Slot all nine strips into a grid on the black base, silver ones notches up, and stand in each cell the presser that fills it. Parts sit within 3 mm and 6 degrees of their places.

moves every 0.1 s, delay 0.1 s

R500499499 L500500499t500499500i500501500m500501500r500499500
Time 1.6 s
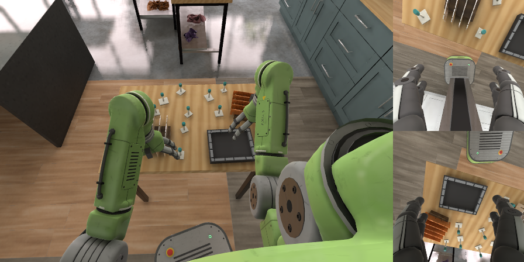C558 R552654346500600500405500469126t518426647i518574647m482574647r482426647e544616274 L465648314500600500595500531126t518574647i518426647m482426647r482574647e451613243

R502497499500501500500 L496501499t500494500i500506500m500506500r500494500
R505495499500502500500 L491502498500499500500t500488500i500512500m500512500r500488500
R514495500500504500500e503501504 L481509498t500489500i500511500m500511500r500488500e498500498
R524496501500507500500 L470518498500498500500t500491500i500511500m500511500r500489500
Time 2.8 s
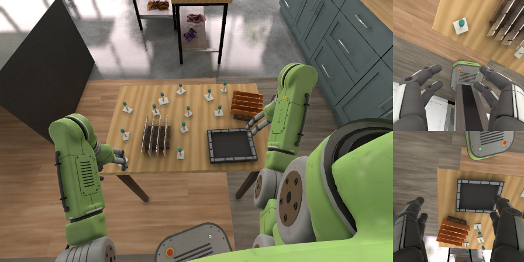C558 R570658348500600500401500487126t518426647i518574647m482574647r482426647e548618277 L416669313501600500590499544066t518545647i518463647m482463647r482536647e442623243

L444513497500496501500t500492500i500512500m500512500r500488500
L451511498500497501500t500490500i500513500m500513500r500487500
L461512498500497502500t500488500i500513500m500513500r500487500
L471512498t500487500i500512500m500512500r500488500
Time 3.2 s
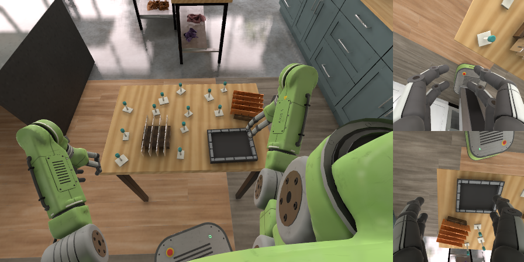C558 R570658348500600500401500487126t518426647i518574647m482574647r482426647e548618277 L394675312501600500587499549034t518530647i518480647m482480647r482519647e435623248

R500499499 L482511499t500487500i500506500m500506500r500494500
L491509499501499501500t500487499i500505499m500505499r500496499
L497506499t500496499i500506498m500506498r500494498
Lt500490495i500519492m500519492r500482492
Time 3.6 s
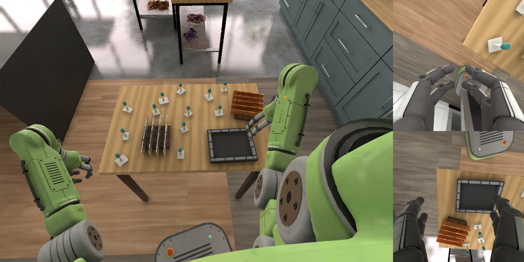C558 R570657348500600500401500487126t518426647i518574647m482574647r482426647e548618277 L391679312500600500587500550015t518517646i518486646m482486646r482513646e434625249

Lt500496500i500500501m500500501r500500501
Lt500494499i500506498m500506498r500494498
Lt500488496i500514493m500517492r500483492
Lt500501502i500494502m500495502r500505502
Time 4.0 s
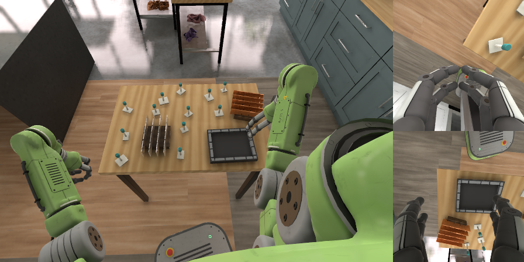C558 R570658348500600500401500487126t518426647i518574647m482574647r482426647e548618278 L390679312500600500587500550000t518510644i518497643m482494644r482506644e434625249

hold
R500499498 Lt500504502m500493502r500507502
hold
L500499498
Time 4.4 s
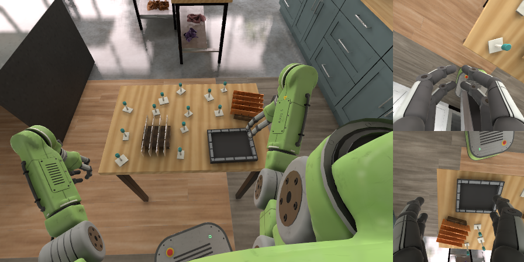C558 R570657347500600500401500487126t518426647i518574647m482574647r482426647e548618277 L390679312500600500587500550010t518513647i518487647m482487646r482513646e434625249

hold
L500499499
B500500499
B502498491
B506495478
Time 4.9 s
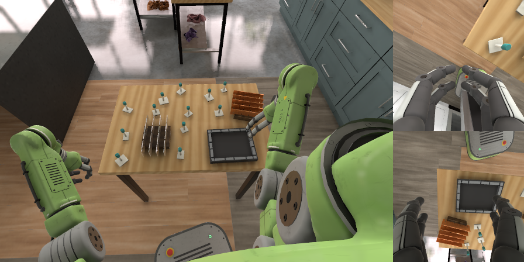C558 R570657347500600500401500487126t518426647i518574647m482574647r482426647e548618277 L390679312500600500587500550011t518513646i518487647m482487646r482513646e434625249

B511491463
B515488449
B517486438
B519484429
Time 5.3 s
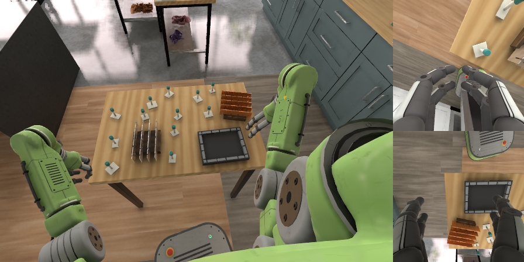C558 R570657348500600500401500487126t518426647i518574647m482574647r482426647e550618278 L391679313500600500587500550011t518513646i518487647m482487646r482513646e435625252

B521482424
B521481422
B520482424
B519483429
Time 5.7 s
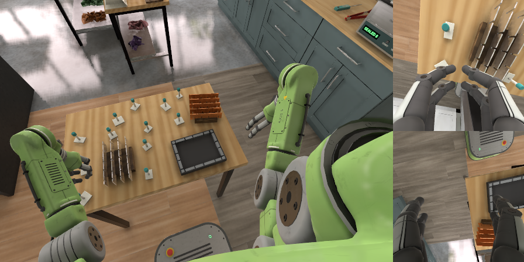C558 R570657347500600500401500487126t518426647i518574647m482574647r482426647e548618277 L391679312500600500587500550011t518513646i518487647m482487646r482513646e434625248

B518486437
B514488448
B510491461
B507494476
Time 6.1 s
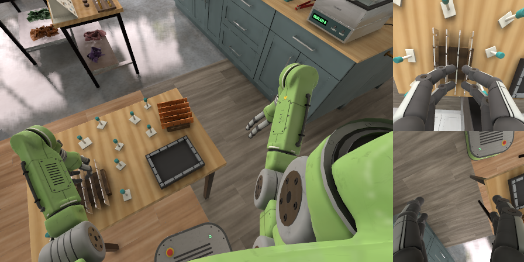C558 R570658347500600500401500487126t518426647i518574647m482574647r482426647e549618276 L390679312500600500587500550011t518513646i518487647m482487646r482513646e434625249

hold
hold
hold
hold
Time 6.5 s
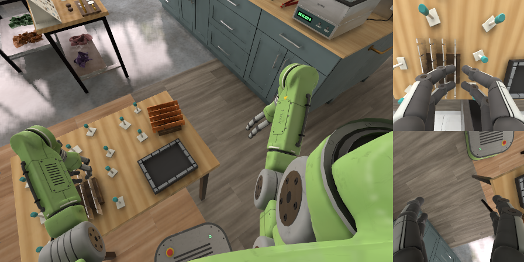C558 R569657347500600500401500487126t518426647i518574647m482574647r482426647e548618277 L390679312500600500587500550011t518513646i518487647m482487646r482513646e433625248

hold
R501500500
hold
hold
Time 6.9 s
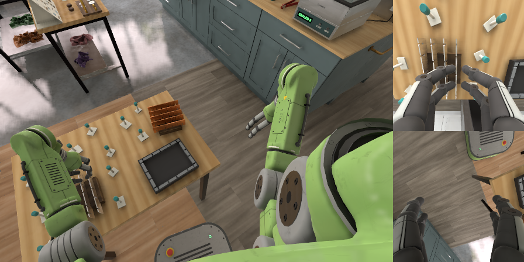C558 R570657347500600500401500487126t518426647i518574647m482574647r482426647e548618277 L390679312500600500587500550011t518513646i518487647m482487646r482513646e434625249

hold
L500498498500496500500
L500497498500491500500
L501497496500482500500
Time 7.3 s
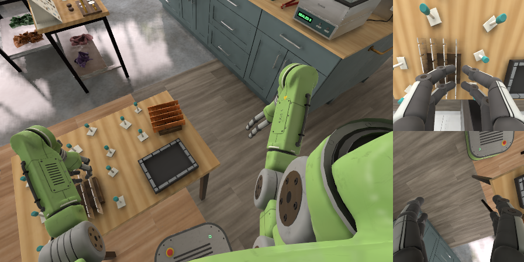C558 R570657347500600500401500487126t518426647i518574647m482574647r482426647e548618277 L390678312500600500584500555011t518513646i518487647m482487646r482513646e434625249

L502497495500474500500
L502497494500467500500
L502498493500463500500
L502499492500460500500
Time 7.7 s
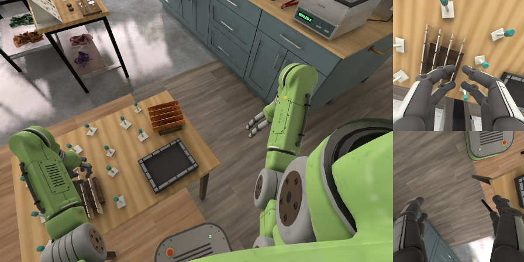C558 R570657347500600500401500487126t518426647i518574647m482574647r482426647e548618277 L391677310500600500553500585011t518513646i518487647m482487646r482513646e434627247

L502499492500460500500
L502500493500460500500
L502500493500460500500
L502501493500460499500
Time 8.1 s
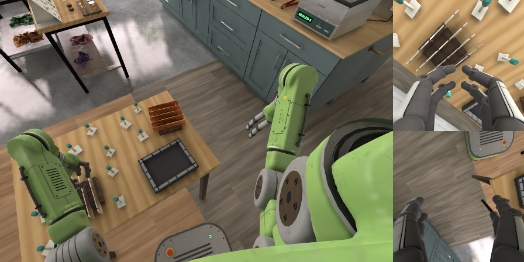C558 R570657347500600500401500487126t518426647i518574647m482574647r482426647e548618277 L392677307500600500499500600011t518513646i518487647m482487646r482513646e436630245

L502501492500460499500
L502501492500460500500
L502501493500461500500
L502502493500461500500
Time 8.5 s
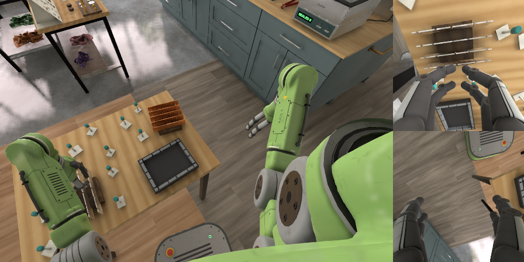C558 R570657347500600500401500487126t518426647i518574647m482574647r482426647e548618277 L393678305500600500451500587011t518513646i518487647m482487646r482513646e437633243

L502502493500460500500
L502503493500460500500
L502503493500460500500
L502504492500460499500
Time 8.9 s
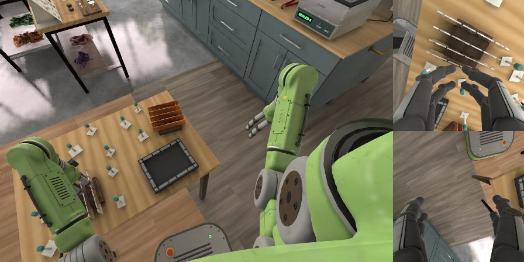C558 R570657347500600500401500487126t518426647i518574647m482574647r482426647e548618277 L393679302499600501409499541011t518513646i518487647m482487646r482513646e438636242

L502504493500460499500
L502505493500461500500
L502506493500463500500
L502507494500467500500
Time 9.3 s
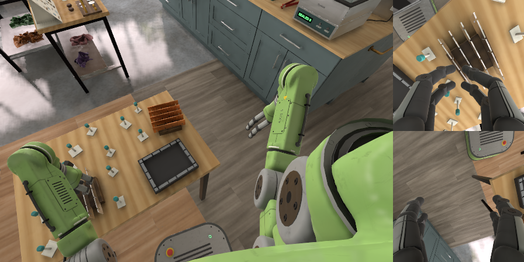C558 R570657347500600500401500487126t518426647i518574647m482574647r482426647e548618277 L394681300500600501400500494011t518513646i518487647m482487646r482513646e439639240

L501507495500471500500
L501508495500477500500
L501508496500482500500
L501507498500489500500
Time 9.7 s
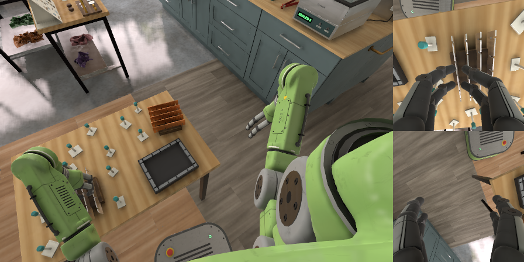C558 R570657347500600500401500487126t518426647i518574647m482574647r482426647e548618277 L394685298500600500411500454011t518513646i518487647m482487646r482513646e440641238

L500506499500495500500
hold
L500501498
L500500499500500500500
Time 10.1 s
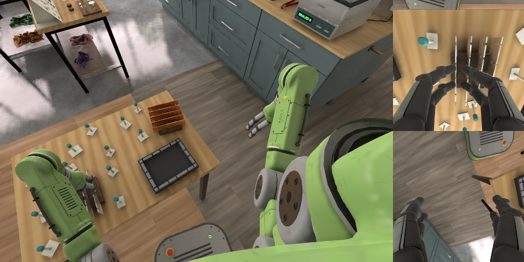C558 R570657347500600500401500487126t518426647i518574647m482574647r482426647e548618277 L395686298500600500413500450011t518513646i518487647m482487646r482513646e440642238

L500500499
L501500499
L504503499
L508507498
L510510498
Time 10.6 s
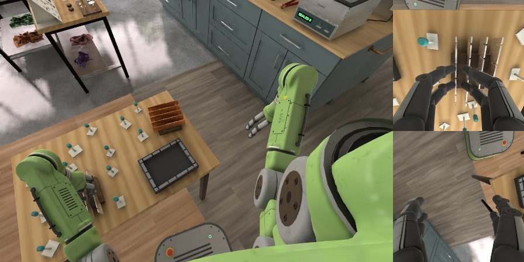C558 R570657347500600500401500487126t518426647i518574647m482574647r482426647e548618277 L395687298500600500413500450011t518513646i518487647m482487646r482513646e441642237

L510512498
L506513499
L503513499
L500511500
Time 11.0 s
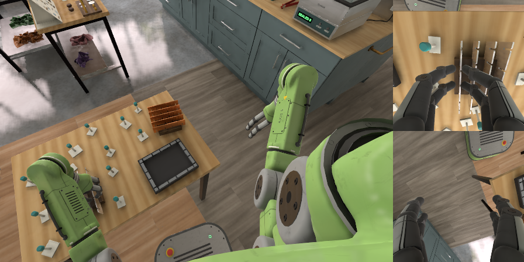C558 R570657348500600500401500487126t518426647i518574647m482574647r482426647e548618277 L398692297500600500413500450011t518513646i518487647m482487646r482513646e442644235

L500508499t500497500i500503500m500503500r500498500
L499505499t500495500i500505500m500505500r500495500
Li500505500
L500500499t500495500i500505500m500505500r500495500
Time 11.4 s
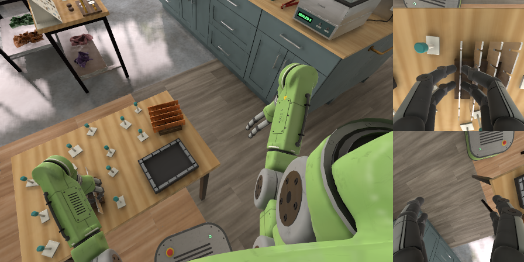C558 R570657347500600500401500487126t518426647i518574647m482574647r482426647e548618277 L398696297500600500413500450003t518509647i518491647m482491647r482510647e443645235

Lt500495500i500505500m500505500r500495500
Lt500499499i500502499m500501499r500498499
L500500499t500490495i500515492m500514493r500485493
L500499499t500481488i500528482m500527483r500472482
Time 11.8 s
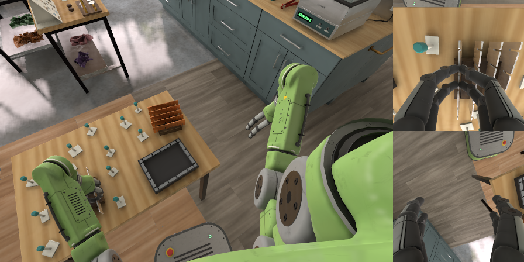C558 R570657348500600500401500487126t518426647i518574647m482574647r482426647e548618277 L398696297500600500413500450000t518507646i518494646m482495646r482507646e443645235

L500494499t500482490i500525485m500524486r500474484
L500487499t500487493i500520489m500519489r500480488
L500475500t500486492i500521488m500520488r500479487
L502467499t500484491i500523486m500522487r500477486
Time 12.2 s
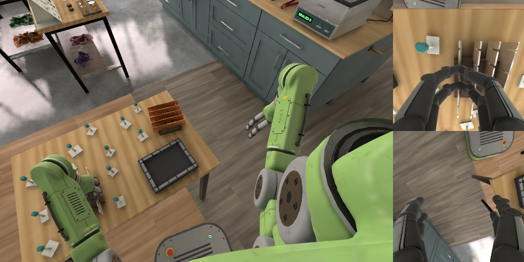C558 R570657347500600500401500487126t518426647i518574647m482574647r482426647e548618277 L398690297500600500413500450000t518505645i518496645m482497644r482506645e442643235

L509469501500505499500i500524485m500523486r500475485
L519476504500512499500t500482490i500525484m500524485r500473484
L534484509500521500500t500481489i500526483m500525484r500472483
L547490512500528500500t500480489i500527483m500526484r500471482
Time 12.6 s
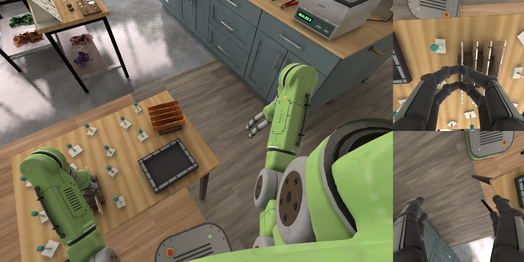C558 R570657348500600500401500487126t518426647i518574647m482574647r482426647e548618277 L404681298500600500408500460000t518506645i518496645m482497644r482506646e444640235

L558494515500533500500t500483490i500524485m500523486r500474484
L564496516500537499500t500490494i500515492m500514492r500483491
L565497516500539499500t500497498i500505498m500504498r500494497
L564498516500539499500t500501499i500499500m500498500r500499499
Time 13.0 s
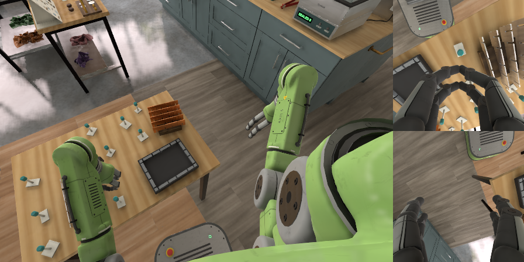C558 R569657348500600500401500487126t518426647i518574647m482574647r482426647e548618278 L430678305499600500401499513000t518507646i518496645m482495645r482507646e447639234

L563500516500538499500r500499499
L560501516500536499500r500499499
L555502514500532499500
L549503512501529499500t500501501i500499501m500499501r500500501
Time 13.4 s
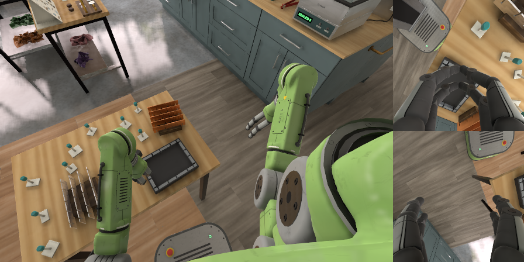C558 R569657348500600500401500487126t518426647i518574647m482574647r482426647e548618277 L455679312499600500420499560000t518509645i518494645m482493645r482507645e449638238

L542504510501525499500
L534505508500521499500t500500501m500500501r500499501
L526507507500516499500t500498501i500501501m500501501r500498501
L518510504500511499500t500497500m500502500r500498500
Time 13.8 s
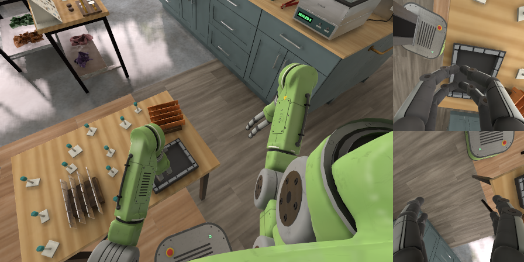C558 R569657347500600500401500487126t518426647i518574647m482574647r482426647e548618277 L470681315499600500442500581000t518509646i518493646m482492646r482507647e452638243

L509510502t500496500r500498500
L502508500501502499500t500491495i500513493m500513493r500486492
L500504499t500482490i500527483m500526484r500472483
Lt500480488i500530480m500529482r500470480
